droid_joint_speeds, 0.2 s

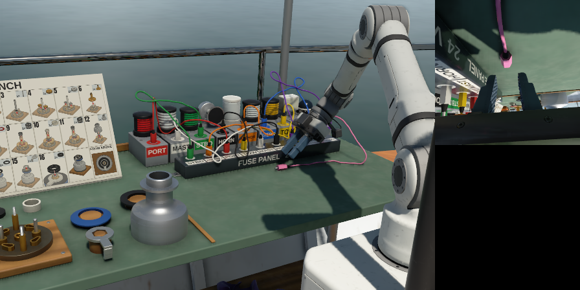R joints 26 50 84 -137 -73 44, 628 -111 905, 3 71 -71, -100 5 0, 28. Torso joints 497. Camera -517 771 1429, 82 -46 -34, -48 -88 3

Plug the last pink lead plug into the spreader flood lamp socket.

[-0.07, 0.09, 0.07, 0.08, 0.15, -0.08, 0.74, 0.000]
